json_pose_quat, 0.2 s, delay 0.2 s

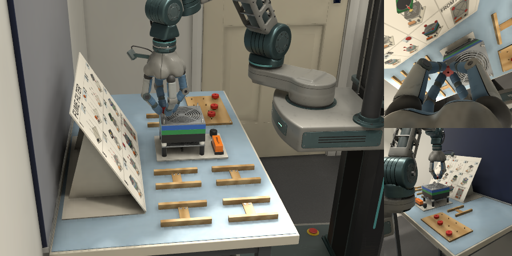R 519 176 154, -1 -1 -100, -96 -29 1, 18, tips 0 -18 157, 18 0 157, 0 19 158, -19 0 157. Base. Camera 565 1417 696, -8 -90 -44, -100 9 1
{"arm": {"position": [0.519, 0.176, 0.154], "rotation": [0.005, 0.804, -0.595, -0.002], "gripper": 0.018, "thumb": [0.000, -0.018, 0.157], "index": [0.018, 0.000, 0.157], "middle": [0.000, 0.019, 0.158], "ring": [-0.019, 0.000, 0.157]}, "base": [0.000, 0.000, 0.000]}

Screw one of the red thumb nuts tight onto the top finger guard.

{"arm": {"position": [0.522, 0.180, 0.146], "rotation": [0.001, 0.821, -0.571, -0.002], "gripper": 0.003, "thumb": [0.000, -0.008, 0.152], "index": [0.005, 0.000, 0.151], "middle": [0.000, 0.003, 0.150], "ring": [-0.006, 0.000, 0.151]}}
